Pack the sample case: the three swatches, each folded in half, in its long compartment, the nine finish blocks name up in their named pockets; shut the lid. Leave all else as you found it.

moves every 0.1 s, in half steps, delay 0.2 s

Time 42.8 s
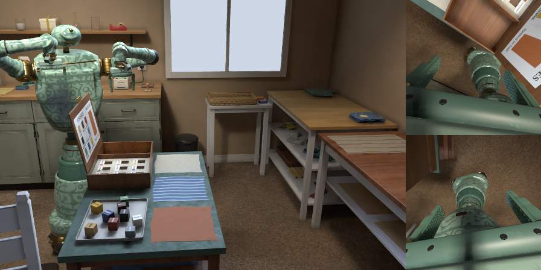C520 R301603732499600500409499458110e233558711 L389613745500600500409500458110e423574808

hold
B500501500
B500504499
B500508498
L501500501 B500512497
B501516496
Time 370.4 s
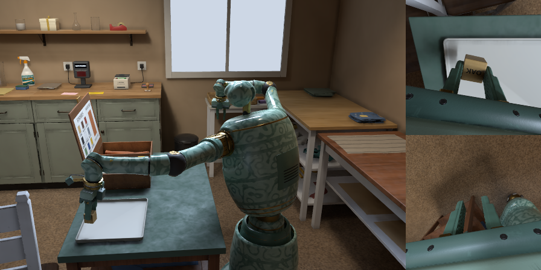C520 R531671803505598517596499473030e601618787 L394688553483599502515500599035e474642566

L491480565e493500504
L491482570500496500500
L491482576501496501500
L490486582501496499500
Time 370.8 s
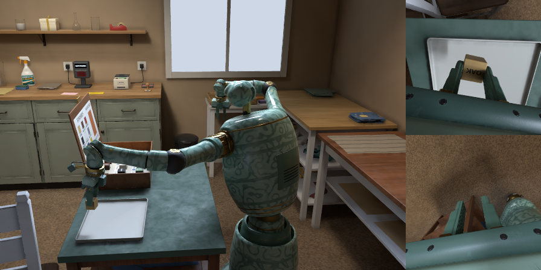C520 R531671803505598517596499473030e601618787 L392683567483599501511501599035e473640566

L490488584501496499500
L488490589500496500500
L490490590501496501500
L490490590501496501500
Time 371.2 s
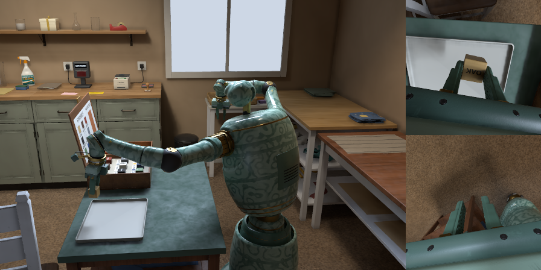C520 R531671803505598517596499473030e601618787 L389680586483599501507501600035e468640570

L490492590500496500500
L488496591500494500500
L488496589
L490496587500496500500
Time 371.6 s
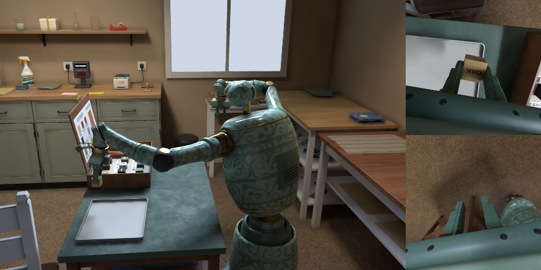C520 R531671803505598517596499473030e601618787 L387679603483599500504501600035e462643574

L489498586500494500500
L487500587501492501500e457524557
L488500591501492501500
L491498592500492500500
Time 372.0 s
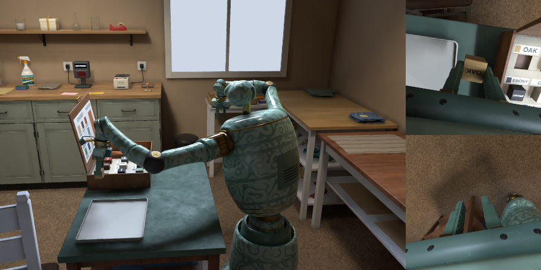C520 R531671803505598517596499473030e601618787 L384678625483599500499500600035e450651588

L490500587500492500500
L490502579501492501500
L493506563501492501500
L496522547
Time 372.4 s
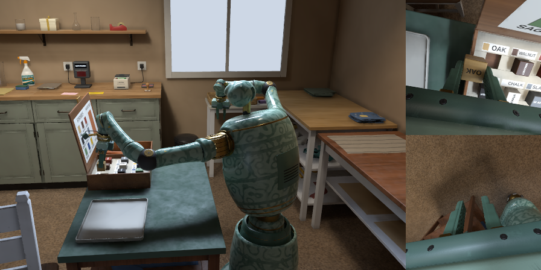C520 R531671803505598517596499473030e601618787 L382679644483599499493500600035e443654603

L497540532500498500500
L498546518
L500540508
L503522503
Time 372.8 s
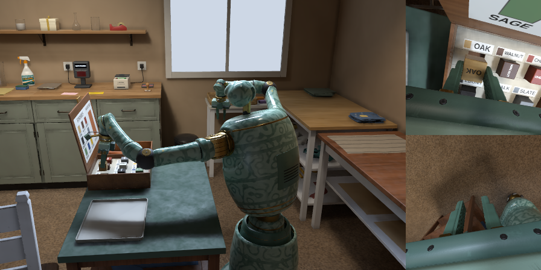C520 R531671803505598517596499473030e601618787 L381686652484599498490500599035e441657608

hold
hold
hold
L499498499
L499500499
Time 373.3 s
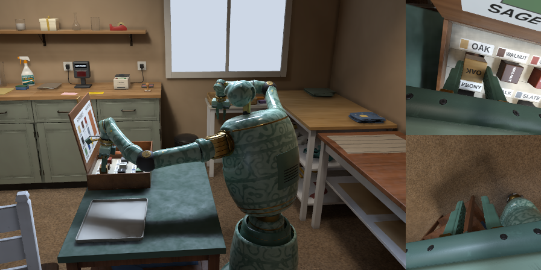C520 R531671803505598517596499473030e601618787 L381689653483599498490500599035e442658608

L499504501
L500508500
L501508499
L501508499
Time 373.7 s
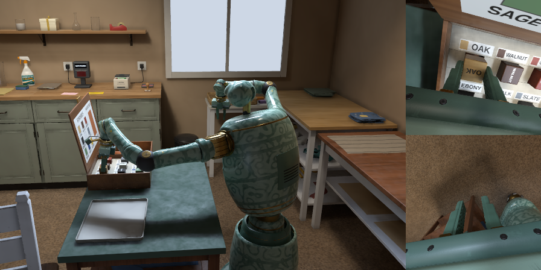C520 R531671803505598517596499473030e601618787 L381690653483599498490500600035e442659608

L501508499
L500508500
L500508500
L501508499
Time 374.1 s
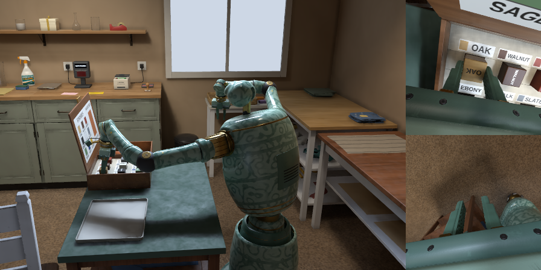C520 R531671803505598517596499473030e601618787 L381692653483599498490500599035e442660608

L501508499
L501510499
L500510500
L501498499
